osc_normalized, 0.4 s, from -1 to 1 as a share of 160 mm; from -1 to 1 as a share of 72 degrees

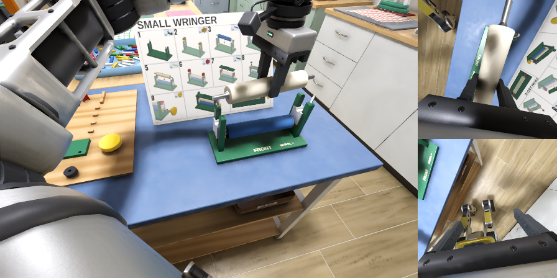R 297 -168 1120, 0 0 -100, 0 -100 0, 110. L 482 123 1051, 0 0 -100, 60 80 0, 39. Base. Head 32 47. Camera 108 42 1266, 58 36 -73, 53 -85 0

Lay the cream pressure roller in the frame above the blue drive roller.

[0.000, 0.000, 0.000, 0.000, 0.000, 0.000, -1.00, 0.060, -0.032, -0.090, 0.000, -0.001, -0.079, 0.53, 0.000, 0.000, 0.000, 0.000, 0.000]
